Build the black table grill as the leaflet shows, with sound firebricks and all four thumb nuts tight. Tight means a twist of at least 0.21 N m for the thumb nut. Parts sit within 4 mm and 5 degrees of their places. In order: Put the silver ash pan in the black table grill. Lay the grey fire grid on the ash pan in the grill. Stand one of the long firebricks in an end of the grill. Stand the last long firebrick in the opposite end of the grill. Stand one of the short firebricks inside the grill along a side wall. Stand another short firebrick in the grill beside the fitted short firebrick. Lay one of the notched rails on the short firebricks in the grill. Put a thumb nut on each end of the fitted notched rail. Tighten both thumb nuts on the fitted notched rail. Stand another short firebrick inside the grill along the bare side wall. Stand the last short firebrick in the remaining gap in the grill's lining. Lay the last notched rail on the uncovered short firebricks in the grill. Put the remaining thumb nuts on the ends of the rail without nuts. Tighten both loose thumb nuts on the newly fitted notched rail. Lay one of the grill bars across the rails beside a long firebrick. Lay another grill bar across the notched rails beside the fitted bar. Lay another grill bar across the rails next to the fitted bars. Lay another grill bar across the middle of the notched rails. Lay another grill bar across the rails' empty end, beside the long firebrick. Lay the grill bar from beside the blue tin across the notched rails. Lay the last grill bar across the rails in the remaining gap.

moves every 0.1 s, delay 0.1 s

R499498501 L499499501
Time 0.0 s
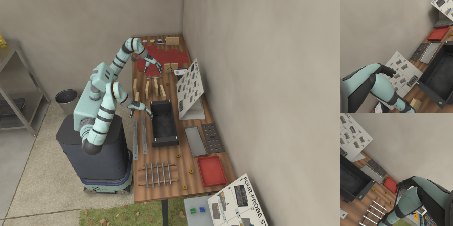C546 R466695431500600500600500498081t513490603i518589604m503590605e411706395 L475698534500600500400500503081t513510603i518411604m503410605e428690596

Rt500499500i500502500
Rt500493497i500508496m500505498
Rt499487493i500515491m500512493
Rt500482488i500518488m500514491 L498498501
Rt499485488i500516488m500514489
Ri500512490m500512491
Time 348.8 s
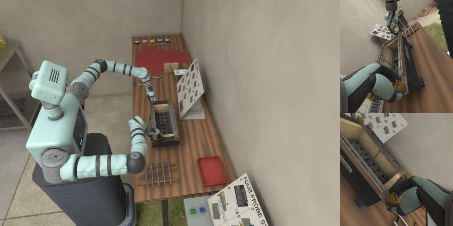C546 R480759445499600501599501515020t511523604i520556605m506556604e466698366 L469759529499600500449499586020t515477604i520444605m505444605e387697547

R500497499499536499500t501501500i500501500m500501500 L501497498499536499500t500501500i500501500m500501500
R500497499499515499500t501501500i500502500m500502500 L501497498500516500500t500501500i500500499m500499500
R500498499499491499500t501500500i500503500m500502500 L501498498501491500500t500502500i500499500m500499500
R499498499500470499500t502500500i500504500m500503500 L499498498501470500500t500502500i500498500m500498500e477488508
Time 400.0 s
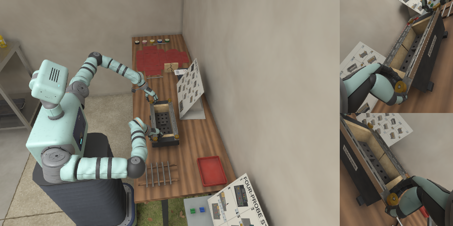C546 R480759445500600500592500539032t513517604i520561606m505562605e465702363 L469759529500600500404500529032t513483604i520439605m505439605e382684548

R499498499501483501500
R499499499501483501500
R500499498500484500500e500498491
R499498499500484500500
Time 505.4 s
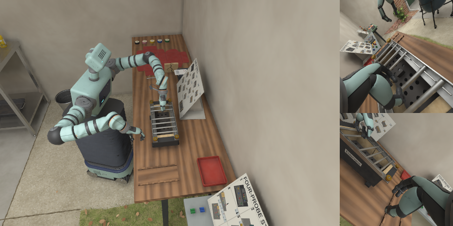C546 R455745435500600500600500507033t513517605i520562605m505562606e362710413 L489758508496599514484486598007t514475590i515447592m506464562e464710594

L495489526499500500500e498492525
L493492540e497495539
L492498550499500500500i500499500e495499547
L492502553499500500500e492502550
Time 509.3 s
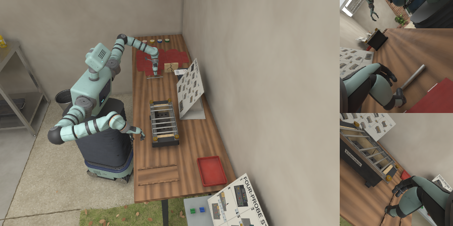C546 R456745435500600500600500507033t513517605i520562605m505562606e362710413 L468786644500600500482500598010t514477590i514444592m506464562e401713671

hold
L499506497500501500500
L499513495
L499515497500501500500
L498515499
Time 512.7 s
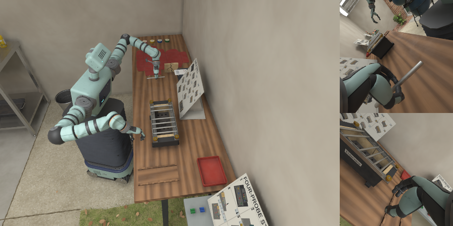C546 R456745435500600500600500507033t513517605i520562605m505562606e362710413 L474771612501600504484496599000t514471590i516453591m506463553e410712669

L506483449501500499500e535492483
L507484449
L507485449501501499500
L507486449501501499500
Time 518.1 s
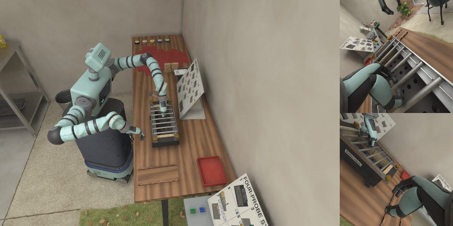C546 R455745435500600500600500507033t513517605i520562605m505562606e362710413 L490764499497599514477486596007t513476590i515450590m506463552e461706584

L499489500
L500480500
L499484501m500501503
Lt501500500m500501506
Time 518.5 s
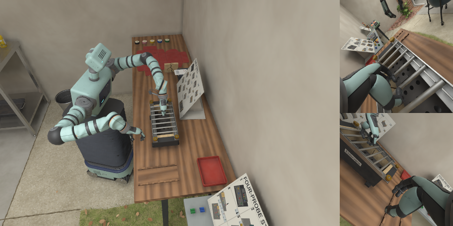C546 R456745434500600500600500507033t513517605i520562605m505562606e362710413 L490759499497599514477486596008t513475590i515446592m506463553e460704583

Lm500501507
Li500501500
L499497502t500503500i500497500m500500504
L495488505t499509501i499492500
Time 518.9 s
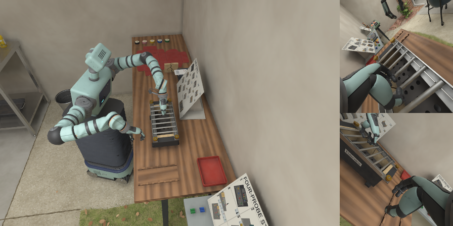C546 R455745435500600500600500507033t513517605i520562605m505562606e362710413 L490758499497599514477486596007t514475590i515446592m506464559e460704584

L489477509t499514502i498486500m500500502e495485509
L482469516t499516504i499483504e492477516
L476464522t499514506i499486507
L474462524
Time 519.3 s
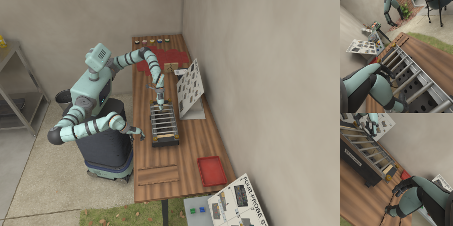C546 R455745435500600500600500507033t513517605i520562605m505562606e362710413 L485748504498599514477486596030t513489593i513430594m506464562e458696589

L474461524t500506503
L473463524
L473465524
L476472521e486484520
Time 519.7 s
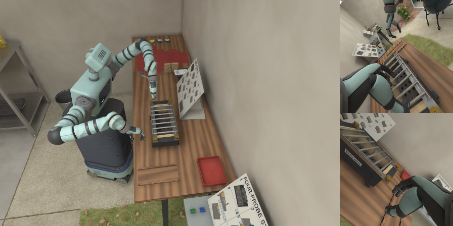C546 R455745435500600500600500507033t513517605i520562605m505562606e362710413 L473732514498599513477487596040t513497597i513425599m506464562e452686601

L480481517e488488515
L488490510
L496496504
hold
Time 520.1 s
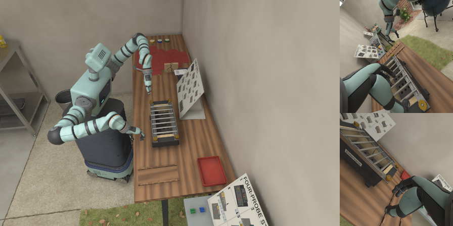C546 R455745435500600500600500507033t513517605i520562605m505562606e362710413 L466726520498599514477486596040t513497597i513425599m506464562e447681608

hold
hold
hold
hold
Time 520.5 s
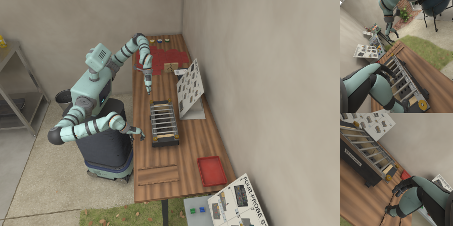C546 R455745435500600500600500507033t513517605i520562605m505562606e362710413 L467726520497599514477486596040t513497597i513425599m506464562e447681608

hold
hold
hold
hold
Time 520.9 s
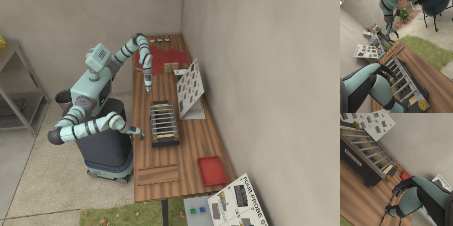C546 R455745435500600500600500507033t513517605i520562605m505562606e362710413 L467726520497599514477486596040t513497597i513425599m506464562e447681608

hold
hold
hold
hold
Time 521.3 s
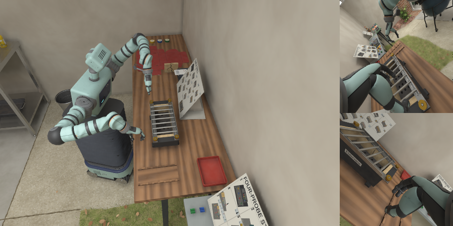C546 R455745435500600500600500507033t513517605i520562605m505562606e362710413 L467726520497599514477486596040t513497597i513425599m506464562e447681608

done
